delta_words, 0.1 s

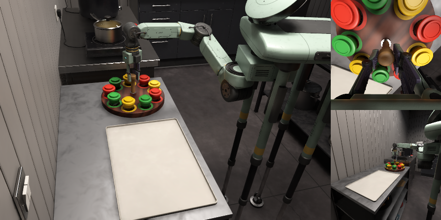R -137 716 1322, 0 100 0, 72 0 70, 32. Base. Camera 1657, 3 57 82, 100 -5 0

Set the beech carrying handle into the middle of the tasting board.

R right 1 near 1 cw 28 close 12 B500500500
